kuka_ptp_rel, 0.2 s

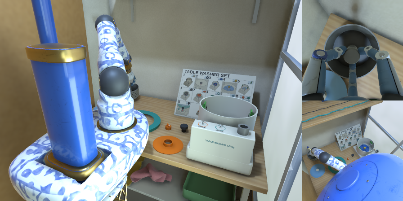R joints -43 51 -23 88 51 18 82, 639 304 115, 46 23 -86, -1 -96 -26, 32, tips 0 -24 146, 17 12 145, -23 14 146. Torso joints 588. Base. Camera -499 -418 569, 83 40 -39, 43 -90 0

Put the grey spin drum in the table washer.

PTP_REL {A1 2.77, A2 -7.49, A3 1.41, A4 8.72, A5 1.35, A6 -2.92, A7 -2.94}
GRIP(16.9)
